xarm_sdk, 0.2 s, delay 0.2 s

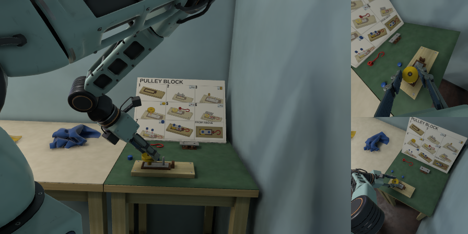R 502 119 68, 67 -17 -72, -24 -97 0, 48. Base. Camera -37 -305 364, 83 50 -25, 53 -85 4
arm.set_servo_cartesian([501.8, 118.7, 68.4, 179.8, -43.8, -13.5])
arm.set_gripper_position(296)
base.move(0.0, 0.0, 0.0)

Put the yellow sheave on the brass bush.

arm.set_servo_cartesian([501.9, 118.7, 57.7, 179.8, -43.9, -13.5])
arm.set_gripper_position(249)
base.move(0.2, 0.0, 0.0)
